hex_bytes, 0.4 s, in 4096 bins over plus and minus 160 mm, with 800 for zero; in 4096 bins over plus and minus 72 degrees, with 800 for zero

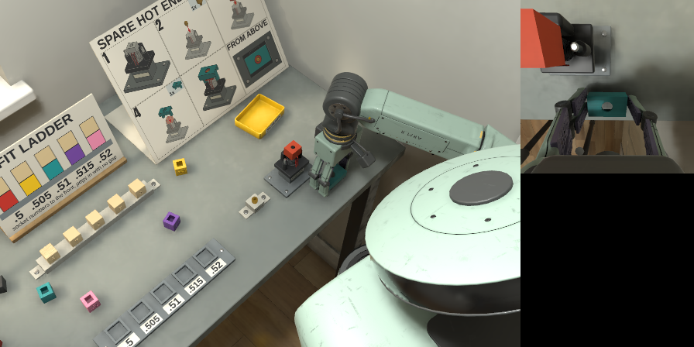R 152 1086 742, 0 100 0, 71 0 71, 65. Base. Camera 1919, 0 82 57, 100 0 0

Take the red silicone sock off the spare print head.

8008007D480080080059B800800800
